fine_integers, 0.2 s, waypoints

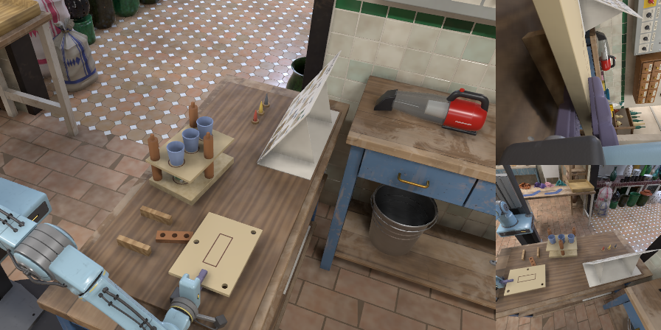R 730 140 57, 1 100 -7, 0 7 100, 10. Base. Camera 1038 -425 1049, -25 69 -68, 93 37 4
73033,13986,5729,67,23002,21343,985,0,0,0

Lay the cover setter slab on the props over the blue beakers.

73030,13983,6258,72,22821,21538,13,1,12,0
